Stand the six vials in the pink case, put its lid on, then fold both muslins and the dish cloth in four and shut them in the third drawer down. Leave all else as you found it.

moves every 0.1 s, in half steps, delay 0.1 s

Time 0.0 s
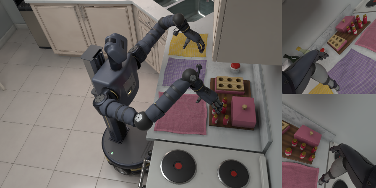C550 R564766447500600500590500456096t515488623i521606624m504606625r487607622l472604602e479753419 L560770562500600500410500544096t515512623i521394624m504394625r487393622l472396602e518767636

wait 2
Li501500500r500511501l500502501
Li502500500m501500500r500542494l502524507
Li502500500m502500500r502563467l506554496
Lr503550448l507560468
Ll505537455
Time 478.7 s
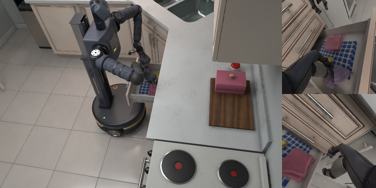C550 R488874590507600498597493478044t515517625i524576626m506576625r490540566l478540559e466789526 L471901664500600500440500580000t514458624i524451625m506450625r490457556l478459551e464804749

L497512476
L497512476
L496512474
L496512474
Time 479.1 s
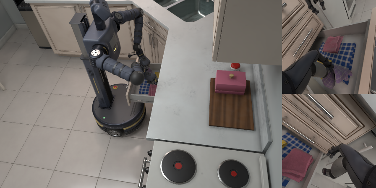C550 R488874590507600498597493478044t515517625i524576626m506576625r490540566l478540559e466789526 L471904659500600500439500580000t514458624i524451625m506450625r490457556l478459551e467809744

L497512476
L495512479
L495510481e513516480
L498506486
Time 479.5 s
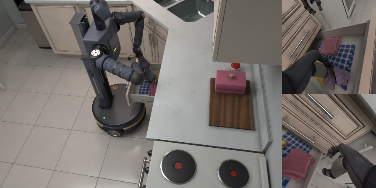C550 R488874590507600498597493478044t515517625i524576626m506576625r490540566l478540559e466789526 L470906654500600500439500580000t514458624i524451625m506450625r490457556l478459551e469814740

L499504490
hold
hold
hold
hold
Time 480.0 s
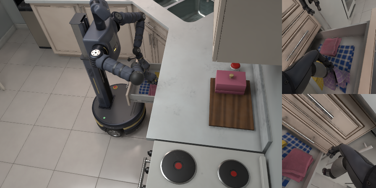C550 R488874590507600498597493478044t515517625i524576626m506576625r490540566l478540559e466789526 L469907652500600500439500580000t514458624i524451625m506450625r490457556l478459551e471816738

L499504496500502500500
L499508490500504500500
L498512484500508500500
L497514480500510500500
L497514480500512500500
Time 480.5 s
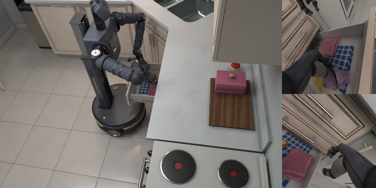C550 R488874590507600498597493478044t515517625i524576626m506576625r490540566l478540559e466789526 L469909650500600500442500582000t514458624i524451625m506450625r490457556l478459551e472817736

L497516480500512500500
L495516479498512500500
L495516479500512500500
L497518480500512500500
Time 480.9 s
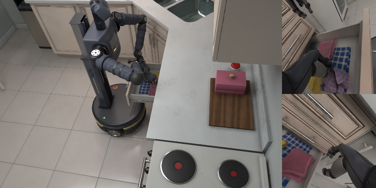C550 R488874590507600498597493478044t515517625i524576626m506576625r490540566l478540559e466789526 L469912645500600500450500586000t514458624i524451625m506450625r490457556l478459551e474820732

L499518482500512500500
L497518482500514500500
L497518480500514500500
L497518480500514500500
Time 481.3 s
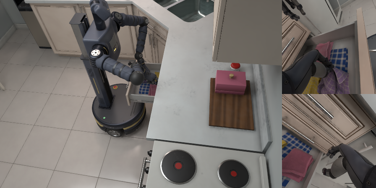C550 R488874590507600498597493478044t515517625i524576626m506576625r490540566l478540559e466789526 L468916641500600500458500591000t514458624i524452625m506450625r490457556l478459551e476822727

L497518482500512500500e516506473
L497520482500512500500
L499520482500512500500
L498520484500512500500
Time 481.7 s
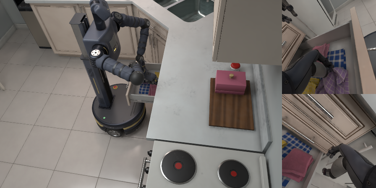C550 R488874590507600498597493478044t515517625i524576626m506576625r490540566l478540559e466789526 L467920637500600500467500594000t514458624i524452625m506450625r490457556l478459551e480824722

L498520484500512500500
L498518486500510500500
L498514488500508500500
L497510492500506500500
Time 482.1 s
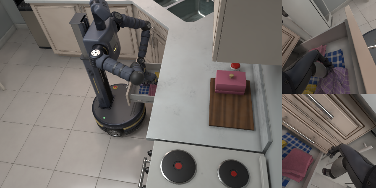C550 R488874590507600498597493478044t515517625i524576626m506576625r490540566l478540559e466789526 L467925634500600500475500597000t514458624i524452625m506450625r490457556l478459551e481826717

L499508494500504500500
hold
hold
hold
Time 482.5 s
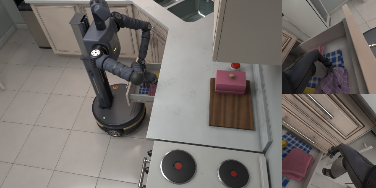C550 R488874590507600498597493478044t515517625i524576626m506576625r490540566l478540559e466789526 L467927632500600500478500598000t513458624i524452625m506450625r490457556l478459551e482827715

L498500498498500500500t508458474i493520489m498520486
L497502496498502500500t505478489i497505497m499506494r500500503l501501501
L499502494t502506499i501486501m500488499r500501504l501502506
L501502492t502519500i502480500m501481500r500502508l500502505
L501502492t502523501i500480499m501481501
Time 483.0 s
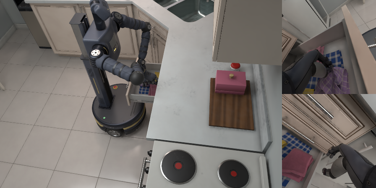C550 R488874590507600498597493478044t515517625i524576626m506576625r490540566l478540559e466789526 L466927632500600499479500598000t514457623i524447626m505446624r490458559l479460553e481827714

L501502494t500516502i499488500m501489501r500501504l500500502
L501500494t500505501i499496500m500498500r500500502
L499500494i500501500r500500502l501500502
L499498492
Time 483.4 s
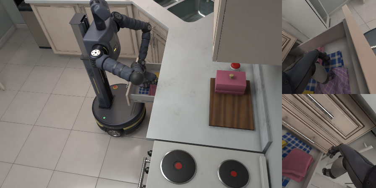C550 R488874590507600498597493478044t515517625i524576626m506576625r490540566l478540559e466789526 L466927630500600499479500598034t515478624i524429625m506429625r490459565l478461557e482828713

L501498492i500501500l500500502
L501496492
L499494494l500500501
L499490494
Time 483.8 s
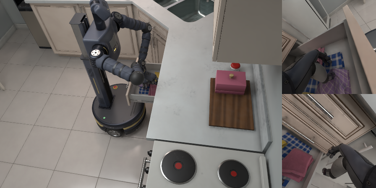C550 R488874590507600498597493478044t515517625i524576626m506576625r490540566l478540559e466789526 L467927629500600500479500598032t515477625i524430625m506430625r490459566l478461559e482828712

L499488496
L499486496
L500482498
L500478500e512484500
